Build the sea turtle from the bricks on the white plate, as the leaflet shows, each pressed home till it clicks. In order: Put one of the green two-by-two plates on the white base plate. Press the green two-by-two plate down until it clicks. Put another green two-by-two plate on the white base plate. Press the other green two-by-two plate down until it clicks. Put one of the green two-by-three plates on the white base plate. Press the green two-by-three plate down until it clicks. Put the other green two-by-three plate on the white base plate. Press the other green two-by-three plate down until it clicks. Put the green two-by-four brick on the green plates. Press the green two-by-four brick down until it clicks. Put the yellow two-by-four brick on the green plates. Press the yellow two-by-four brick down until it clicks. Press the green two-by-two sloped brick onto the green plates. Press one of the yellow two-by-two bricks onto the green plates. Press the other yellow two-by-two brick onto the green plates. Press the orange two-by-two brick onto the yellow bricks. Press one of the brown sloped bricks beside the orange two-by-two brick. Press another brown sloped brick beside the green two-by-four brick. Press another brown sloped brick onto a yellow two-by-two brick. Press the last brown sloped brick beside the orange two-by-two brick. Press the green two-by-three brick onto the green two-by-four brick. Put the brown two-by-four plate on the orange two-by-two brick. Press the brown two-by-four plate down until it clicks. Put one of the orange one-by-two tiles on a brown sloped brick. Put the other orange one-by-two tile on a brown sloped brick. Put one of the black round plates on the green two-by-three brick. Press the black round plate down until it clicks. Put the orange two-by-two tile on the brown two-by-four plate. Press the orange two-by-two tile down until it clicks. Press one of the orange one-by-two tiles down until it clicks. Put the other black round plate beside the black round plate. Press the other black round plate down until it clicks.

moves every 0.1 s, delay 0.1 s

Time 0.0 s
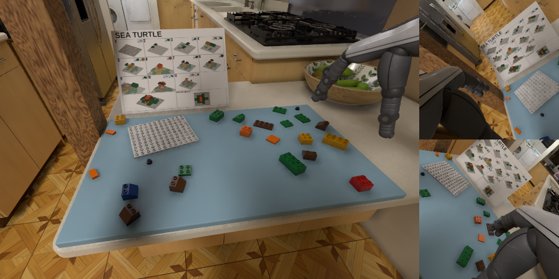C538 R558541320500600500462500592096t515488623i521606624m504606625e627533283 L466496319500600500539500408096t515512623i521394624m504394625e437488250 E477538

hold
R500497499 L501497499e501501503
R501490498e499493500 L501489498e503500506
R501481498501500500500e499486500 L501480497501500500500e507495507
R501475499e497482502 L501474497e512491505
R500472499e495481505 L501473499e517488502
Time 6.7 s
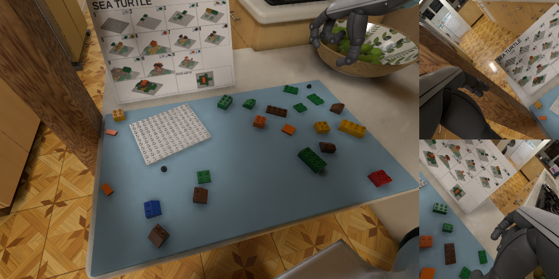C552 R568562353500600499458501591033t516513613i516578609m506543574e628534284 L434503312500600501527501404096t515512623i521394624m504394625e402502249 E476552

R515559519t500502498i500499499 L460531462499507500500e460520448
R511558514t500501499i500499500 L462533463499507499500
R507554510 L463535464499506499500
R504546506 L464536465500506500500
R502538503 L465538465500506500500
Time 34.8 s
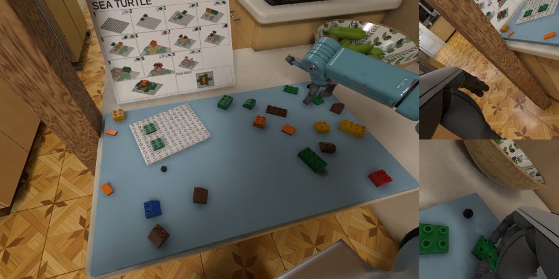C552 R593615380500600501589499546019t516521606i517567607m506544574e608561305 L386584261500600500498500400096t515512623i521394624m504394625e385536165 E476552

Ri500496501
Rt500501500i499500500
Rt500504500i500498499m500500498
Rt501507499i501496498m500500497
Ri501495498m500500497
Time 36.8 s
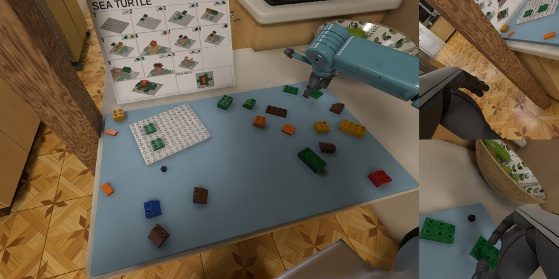C552 R585606378499600501577500564016t517524608i517566608m506544563e612557304 L386584261500600500498500400096t515512623i521394624m504394625e385536165 E476552

R464498486500470501500
R463498486499469501500
R463499486499469501500
R464499486499470502500
R463499486499470502500
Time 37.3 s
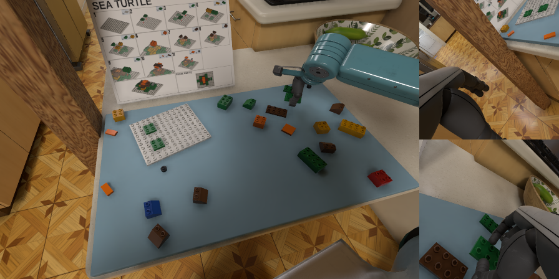C552 R566605370498600499531501595016t517524608i517566608m506544563e616554300 L386584261500600500498500400096t515512623i521394624m504394625e385536165 E476552

R463499486499469501500
R463500486499469501500t498504497m500501499
R463500486499469501500
R463499486499469501500
R464499486499470501500e492502508
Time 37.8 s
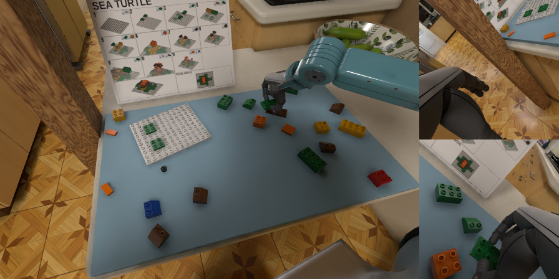C552 R544605362498600496469503595016t517524608i517566608m506545563e615556301 L386584261500600500498500400096t515512623i521394624m504394625e385536165 E476552

R464500487499470501500
R463501487499469501500
R463501486499469500500
R463500486499469500500
R463500486499469500500
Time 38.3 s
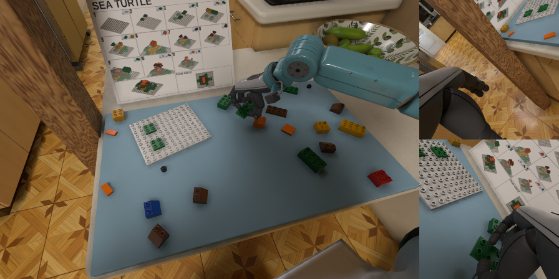C552 R527605355500600494427504568016t516524608i517566608m506545562e609558306 L386584261500600500498500400096t515512623i521394624m504394625e385536165 E476552

R463501486499469500500
R463502486499469500500
R463502486499470500500
R463502486499470499500
R464502486500470499500
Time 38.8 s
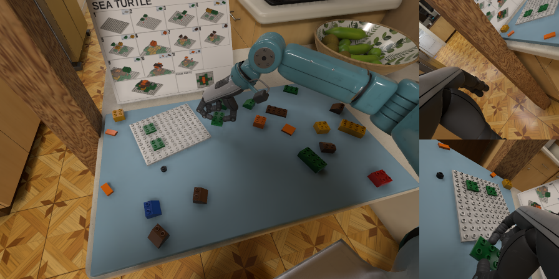C552 R507605348504600493402506518016t516524608i517566608m506545562e594564314 L386584261500600500498500400096t515512623i521394624m504394625e385536165 E476552

R465502486500470500500
R468502487500473500500
R471502488500476499500
R474503490500479499500
R478504492500482499500
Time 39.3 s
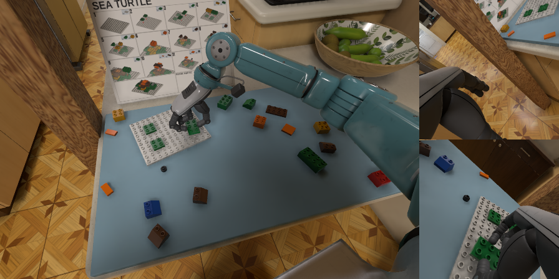C552 R489607340509600496406507466016t516524608i517566608m506545562e568566321 L386584261500600500498500400096t515512623i521394624m504394625e385536165 E476552

R482505493500485500500
R486506495500488500500
R492507497
R498508499
R501506500500500500500
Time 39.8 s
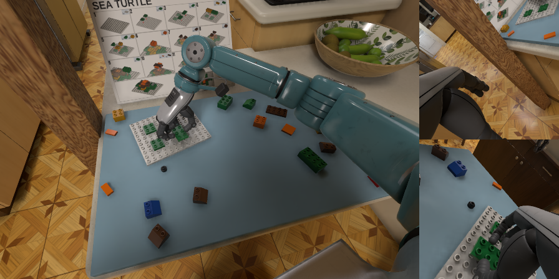C552 R483610338510599497414507450016t516524608i517566608m506545562e559567322 L386584261500600500498500400096t515512623i521394624m504394625e385536165 E476552

Re501497501
R500501500
hold
hold
R499500500499502499500
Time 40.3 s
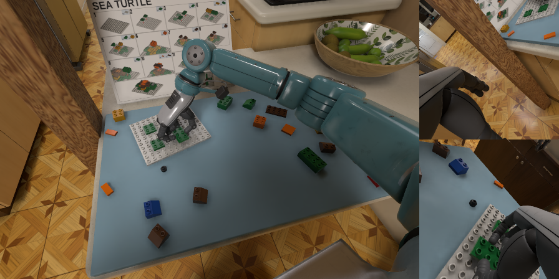C552 R483611338510599497414507450016t516524608i517566608m506545562e560567322 L386585261500600500498500400096t515512623i521394624m504394625e385536165 E476552

R498501500498503498500
R498502500498503499500
R500504500
R501505500
R501504500
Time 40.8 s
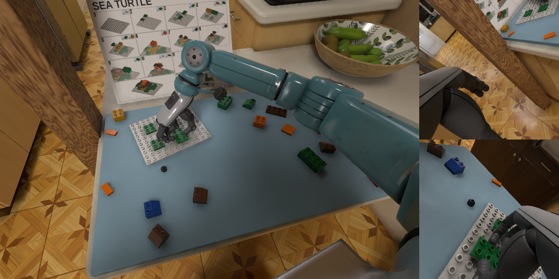C552 R482612338511599495412507453016t516524608i517566608m506545562e559567322 L386585261500600500498500400096t515512623i521394624m504394625e385536165 E476552

R500503500
R500503500500500499500
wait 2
R500502500t499502499i501496499
R500500500t500501500i500499500
Rt500499500i500501500
R500499500t500498500i500502500
R499494499500500502500t500497500i500503500
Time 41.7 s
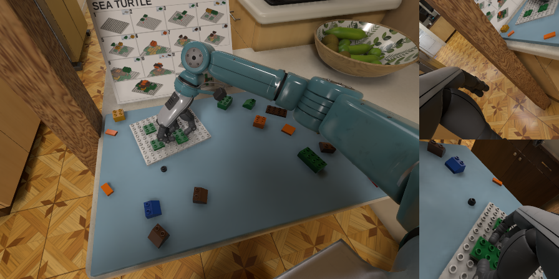C552 R483612338512599495412508453017t516524608i518566608m506545562e559567322 L386585261500600500498500400096t515512623i521394624m504394625e385536165 E476552

R497488498500499505500t499496500i499503500
R494490497499499510500t499494499i499508499m500499505
R491495495499499514500t500497499m500498507
R492501495499499514500m500499508
R494503497499499511500m500500506
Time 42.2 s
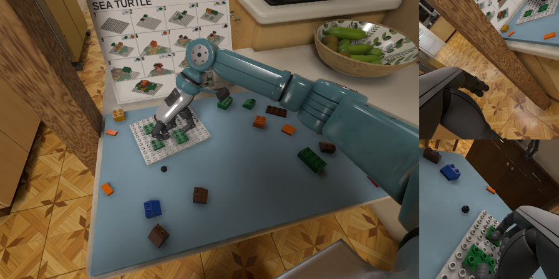C552 R480609337499600494412496452026t516518607i517574608m506544566e562569321 L386585261500600500498500400096t515512623i521394624m504394625e385536165 E476552

R496504498499499506500m500500505
R498506499
R500508499500500501500
R501511499
R501514498499500500500
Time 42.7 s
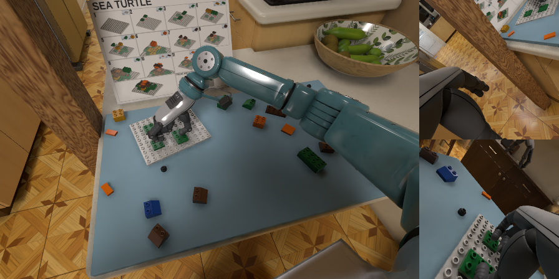C552 R477610336488599493414486451026t516518606i517576607m506543574e563572319 L386585261500600501498501400096t515512623i521394624m504394625e385536165 E476552

R501516498
R501520498498499500500
R501522497
R501522497
Rt501497502
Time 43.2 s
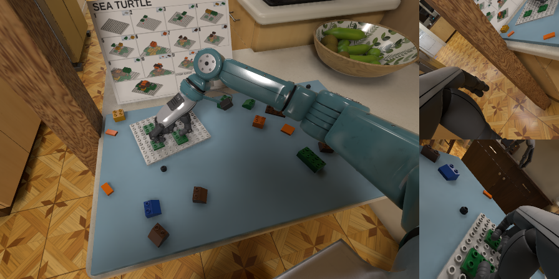C552 R478611337487599494414486451024t515521605i517576607m506543574e564573320 L386585261500600501498501400096t515512623i521394624m504394625e384537165 E476552

Rt502496502
Rt502495502
Rt502495503
Rt502494503
R501520498
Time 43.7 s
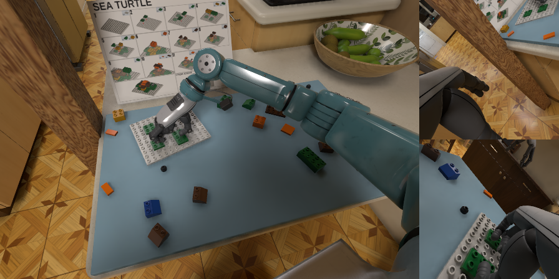C552 R478611337488599495414487451024t515520605i517576607m506543574e564573320 L386585261500600501498501400096t515512623i521394624m504394625e384537165 E476552

R499511499497500500500t502494503
R499501500498501500500
R504494503498503501500
R512489507499508501500
R522488512499517500500t500501499e532494499
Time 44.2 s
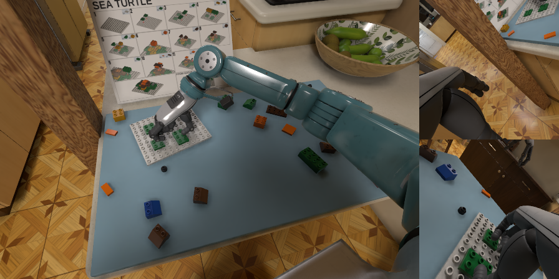C552 R479609336489599495412487454029t517515608i517576607m506543574e565572319 L386584261500600500498500400096t515512623i521394624m504394625e385536164 E476552

R532491518500525499500t499503498e544493495
R538494522500530499500e549493491
R540495522500531499500t499502499
R540497522500531499500
R540498523500531499500
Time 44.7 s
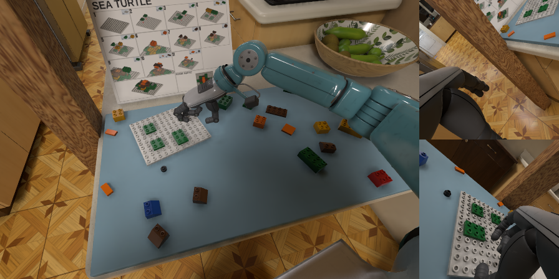C552 R497605347489599500401489501026t516518606i517576607m506543574e586569316 L386584261500600501498501400096t515512623i521394624m504394625e385536165 E476552

R540498523499532498500
R540499523499532498500
R539499523499531498500
R539499523499531499500
R539499523499532499500
